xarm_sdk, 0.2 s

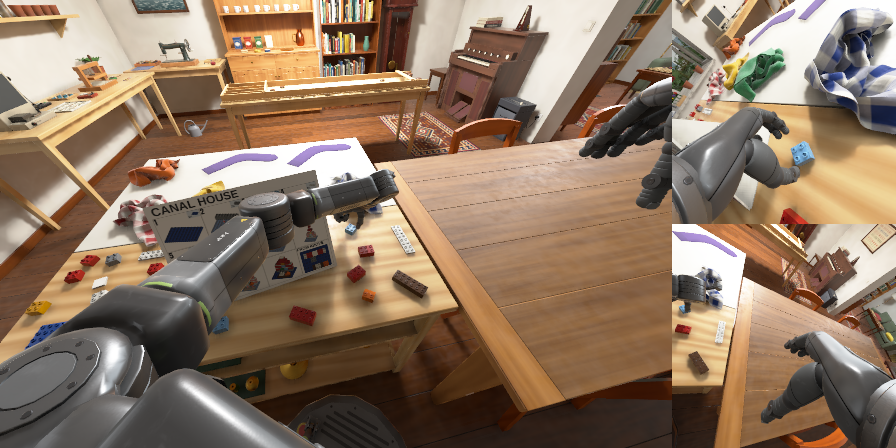R 469 -183 434, 0 0 -100, 99 17 0, 96, tips 15 -12 123, 21 106 124, 4 106 125, -13 107 122, -28 104 102. L 612 235 53, 0 0 -100, -16 -99 0, 54, tips 15 -13 124, 24 -81 125, 7 -81 125, -10 -40 66, -21 -39 59. Base. Head 25 42. Camera 94 34 593, 64 31 -70, 42 -91 -2
right.set_servo_cartesian([469.1, -183.3, 433.8, -179.8, 0.0, 99.9])
right.set_gripper_position(850)
right.move_thumb(15.0, -12.0, 123.1)
right.move_index(21.1, 105.6, 124.2)
right.move_middle(4.0, 106.3, 125.3)
right.move_ring(-12.5, 106.7, 121.6)
right.move_little(-28.1, 104.4, 102.2)
left.set_servo_cartesian([611.9, 234.9, 53.3, -180.0, 0.2, -9.0])
left.set_gripper_position(475)
left.move_thumb(14.6, -12.5, 124.3)
left.move_index(24.2, -80.9, 124.8)
left.move_middle(6.6, -81.4, 125.0)
left.move_ring(-10.2, -40.3, 65.7)
left.move_little(-21.2, -39.0, 59.4)
base.move(0.0, 0.0, 0.0)
head.move(24.7, 42.0)

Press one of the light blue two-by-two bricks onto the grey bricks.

right.set_servo_cartesian([469.0, -183.3, 433.9, -179.8, 0.0, 99.9])
left.set_servo_cartesian([614.8, 233.2, 46.2, -179.7, -0.1, -9.5])
left.set_gripper_position(393)
left.move_thumb(14.6, -18.5, 124.3)
left.move_index(24.2, -75.9, 124.8)
left.move_middle(6.6, -76.4, 125.0)
left.move_ring(-10.3, -40.3, 65.6)
left.move_little(-21.6, -38.7, 59.6)
